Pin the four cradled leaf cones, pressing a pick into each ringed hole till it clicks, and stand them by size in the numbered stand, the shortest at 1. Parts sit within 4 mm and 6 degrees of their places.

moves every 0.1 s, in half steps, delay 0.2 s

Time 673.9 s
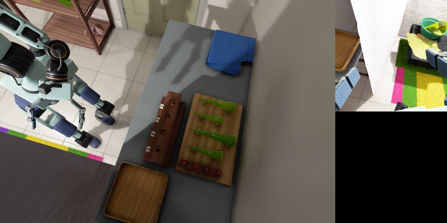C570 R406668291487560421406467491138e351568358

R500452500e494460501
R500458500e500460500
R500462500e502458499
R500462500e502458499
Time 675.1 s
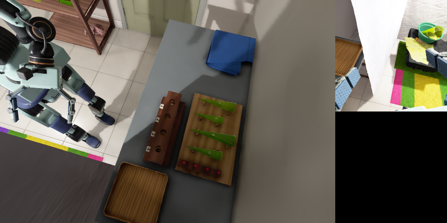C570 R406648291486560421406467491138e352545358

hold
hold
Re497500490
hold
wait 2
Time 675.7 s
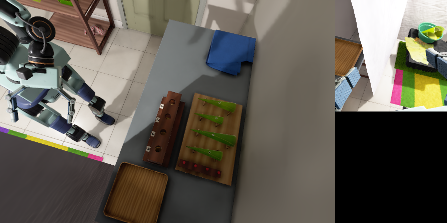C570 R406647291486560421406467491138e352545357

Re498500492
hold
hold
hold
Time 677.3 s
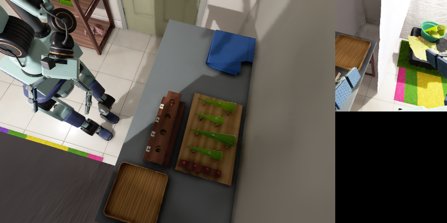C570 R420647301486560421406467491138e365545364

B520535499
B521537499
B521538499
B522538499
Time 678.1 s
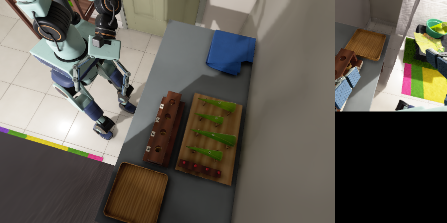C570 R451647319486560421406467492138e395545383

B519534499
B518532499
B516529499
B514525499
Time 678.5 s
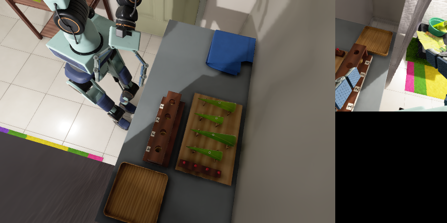C570 R466647329486560421406467492138e410545393

B513523500
B511520500
B509516500
B507512499
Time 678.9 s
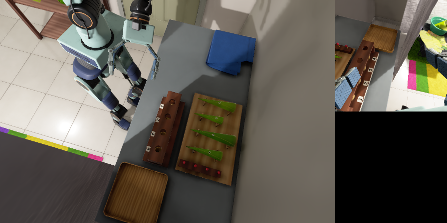C570 R476647335485560421406467492138e422545400

B505508499
hold
hold
hold
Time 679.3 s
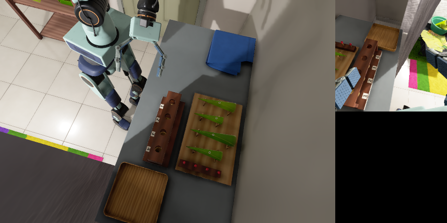C570 R481647338485560421406467492138e427545403

hold
hold
hold
R500502500501502497500
R501506502502506495500
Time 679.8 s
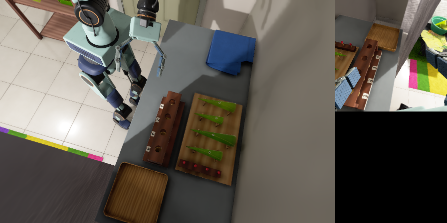C570 R480647338485560421406467492138e427545403

R500512504506512490500
R502520508507520484500
R501524511509526479500
R504530511510532474500
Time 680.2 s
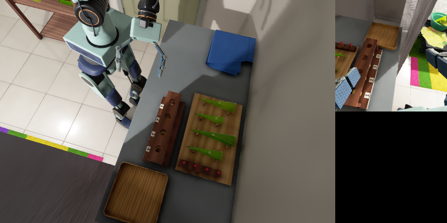C570 R481649338484562423404471496138e428545403

R508534514512540468500
R512538518514548463500
R521540521514556460500
R525540520514562456500
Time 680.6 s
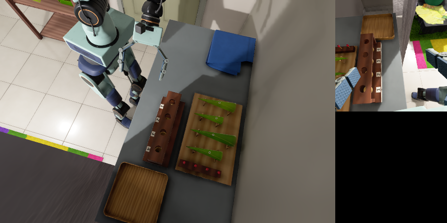C570 R481655341480571433402490519138e433545403

R534540520513570454500
R544540517513578449500
R555540513512584448500
R566536507512590448500
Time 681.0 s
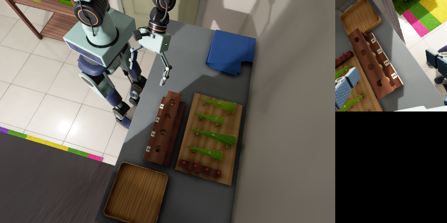C570 R488665346478586454429518568138e443546401

R577532498511598446500
R587530488510604444500
R595526477509610442500
R601520464512614443500
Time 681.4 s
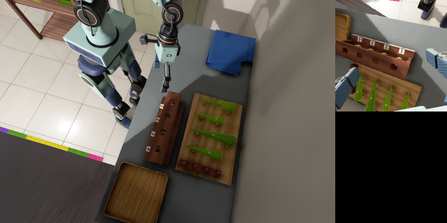C570 R501672347487595471489527596138e451548398

R608516451513618440500e555520483
R610512439513620440500e556524485
R607508429514620439500e554526482
R599506420516620438500
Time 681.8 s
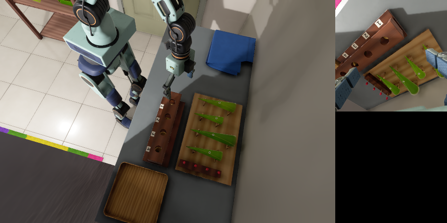C570 R526677338513597481581500558138e467553393

R588504412514616439500
R573502409513612440500
R557500404513608440500
R541500402513606440500
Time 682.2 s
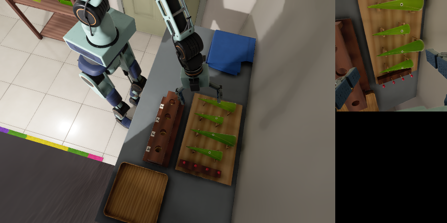C570 R545679322533591473591462483138e476558390

R521500402510602444500
R505500406507600443500
R492502411506594444500
R477502414502588446500
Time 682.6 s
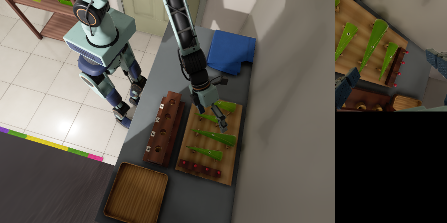C570 R554679301539578451528440425138e487566388

R467504424500584447500
R460504436500580450500e529534491
R456506445497574454500e535538501
R455508456495566457500e530536501
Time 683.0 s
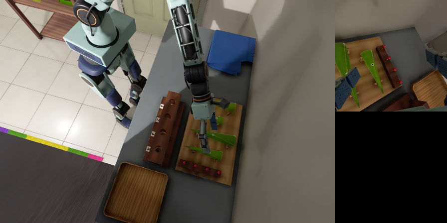C570 R550680282528566430450447431138e495574385

R450508464494562460500e525532500
R449510471494556464500e522530499
R457510480494548469500e521528500
R460510486494542473500
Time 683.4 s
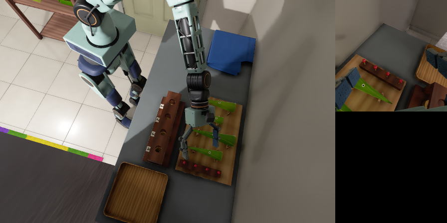C570 R538681271506557418407475475138e502583385

R466508489495536478500
R474508494495528482500
R477508497495520487500
R485506497495514491500
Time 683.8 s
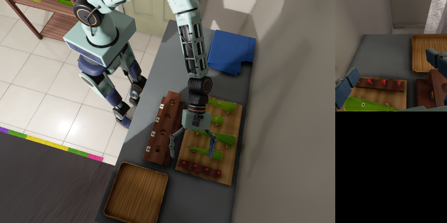C570 R531683268494555416400492502138e504586384

R490502499497508495500
R498500501
Re502502503
hold
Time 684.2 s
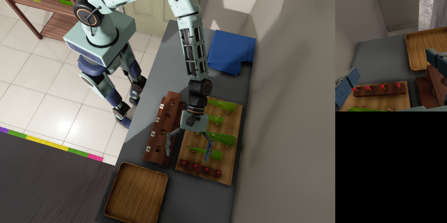C570 R527685267488553416401500514138e506589384

hold
R502524499500500500460
R503554501502500499460
R505582502502500499460
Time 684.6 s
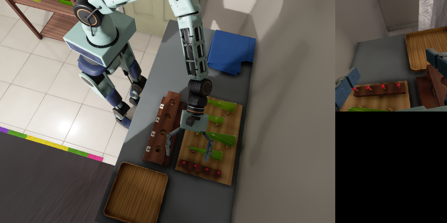C570 R527685267488553416401500514138e506589384

R508596502499500498460
R506600503499500498460e541592507
R505588502501500497460
R504566503501498497460
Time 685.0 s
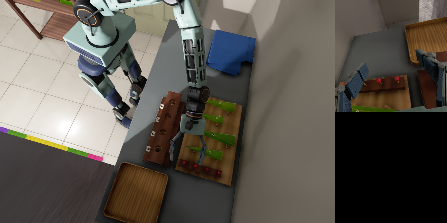C570 R529703268488553416401501514092e514606384

R501542502500498500463
R501520502
hold
hold
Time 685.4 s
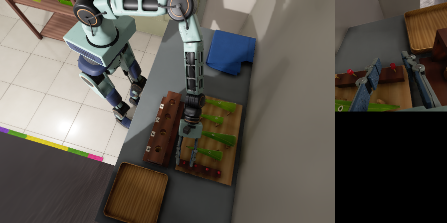C570 R529716268489553416401502514041e517615384

R500500500
R500500500500500500467
hold
hold
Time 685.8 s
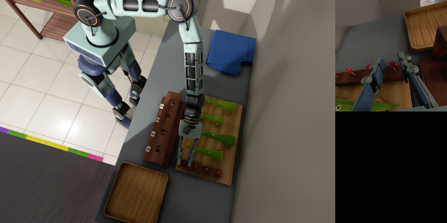C570 R529716268489553416401502514032e517616384

hold
hold
hold
R500498500
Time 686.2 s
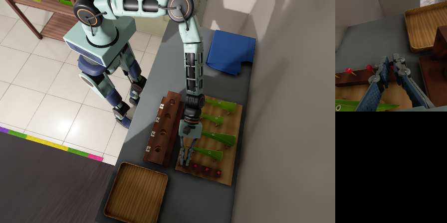C570 R529716268489553416401502514011e517616384

R500488500
R500476500
R500458500
R500444500
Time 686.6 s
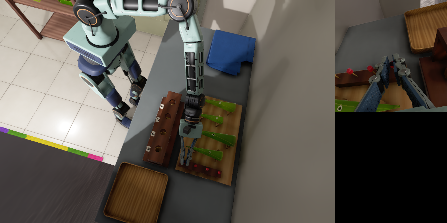C570 R529714268489553416401502514010e517613384

R505440502500498500500
R511446503502494499500
R524454507500490500500
R534464511501488502500
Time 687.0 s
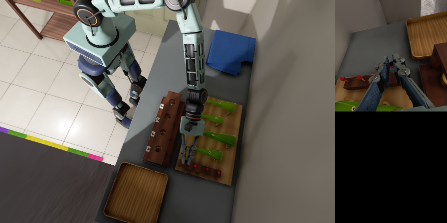C570 R530703268491554416401502512010e514605385

R548478517501486502500
R561488519503484501500
R574496523502482499500
R581502526500482500500
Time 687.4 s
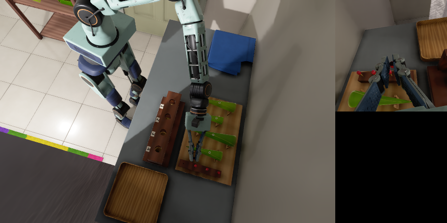C570 R540696272500555416400501501010e512598388

R567510522501484502500
R545514516501490502500
R520510507
hold
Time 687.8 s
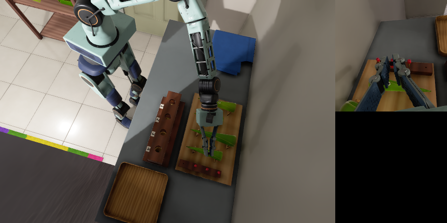C570 R554698277508555417400500490010e513600388

R500502500502498499500
hold
hold
R513500507
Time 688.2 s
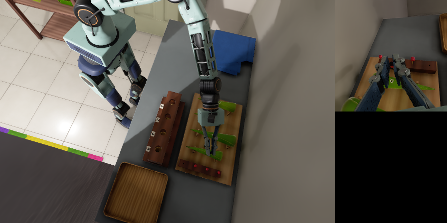C570 R555698277509556417401501489010e513600389

R524500514
R521502513
R514504508
R506506503
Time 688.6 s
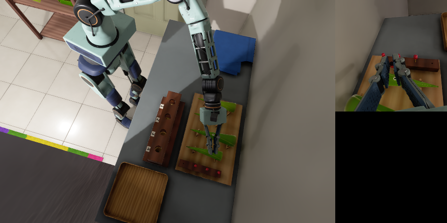C570 R559698279509556417401501489010e513600388

R503508501
R500510500
R500510500
R500506500
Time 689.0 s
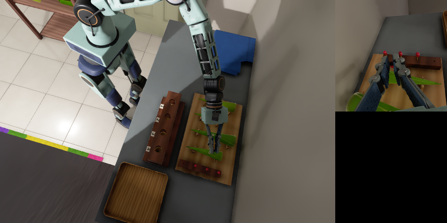C570 R560700279509556418401501489010e513601388

hold
hold
R500516500
R500530500
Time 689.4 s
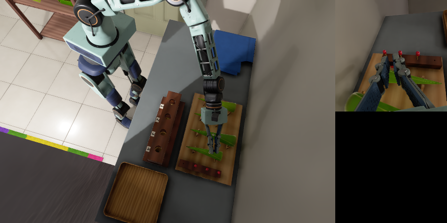C570 R559701279509556417401501489010e514602388

R500542500
R501544502e516542512
R499538503e513536511
R501528502
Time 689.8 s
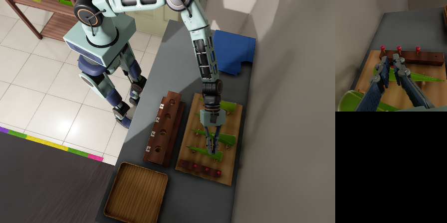C570 R559708279509556418401501490010e515607388

R500520500
R499514498
R500508500
hold
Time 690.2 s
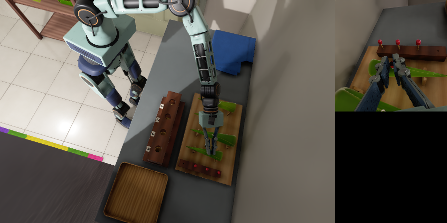C570 R560714280509556418401501489010e517613389

hold
R500502500500500500523
hold
hold
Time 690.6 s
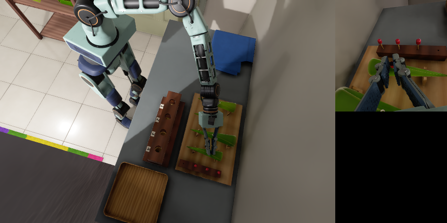C570 R560714280509556417401501489011e518614389

hold
hold
hold
R499496498
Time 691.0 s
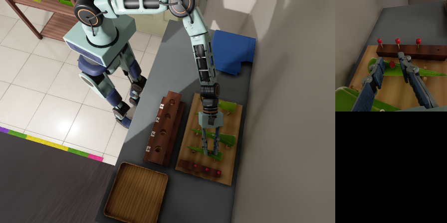C570 R560714280509556417401501489034e518614389

R496482497
R492468493500502500500
R479468482497504499500
R461476467496508500500
R443488451496512500500
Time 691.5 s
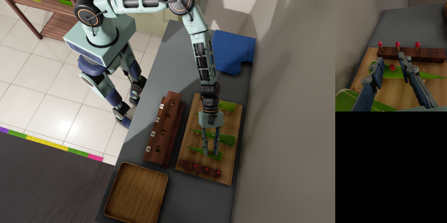C570 R559711279509556417401501490033e517611389

R434496443495514498500
R443508451495512498500
R460512465497508499500
R481508483498504501500
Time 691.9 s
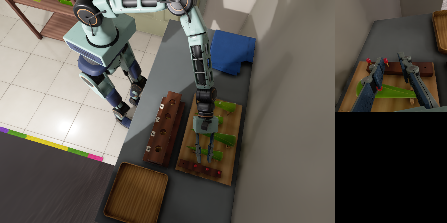C570 R548707269503553415400501498033e516611386

R493502495
hold
hold
R500518500501500497500
